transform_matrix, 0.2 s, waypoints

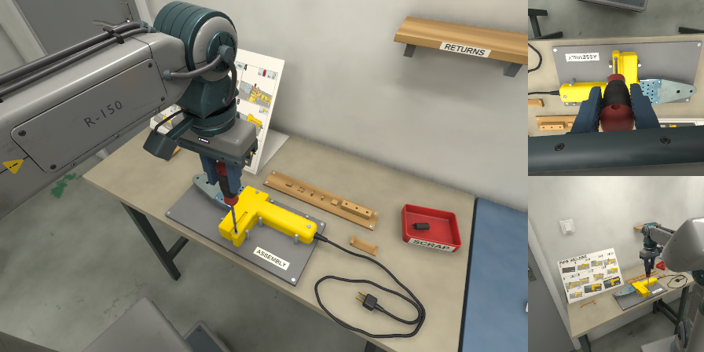R 371 71 217, 0 0 -100, -25 97 0, 31. Camera 192 -193 567, 49 46 -74, 67 -74 -3
matrix: -0.967 -0.254 0.000 0.371 -0.254 0.967 0.002 0.071 0.000 0.002 -1.000 0.217; gripper: 0.031

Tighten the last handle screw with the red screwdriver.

matrix: -0.959 0.284 -0.008 0.371 0.284 0.959 0.001 0.073 0.009 -0.001 -1.000 0.215; gripper: 0.022
